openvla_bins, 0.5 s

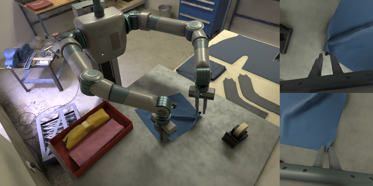R 124 243 940, 10 72 69, 60 51 -62, 16. L 356 105 1043, 18 75 63, -90 -14 42, 27. Base. Camera 887, -5 -68 -73

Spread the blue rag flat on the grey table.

134 126 112 121 129 120 40 144 124 111 124 131 127 59 128 128 128
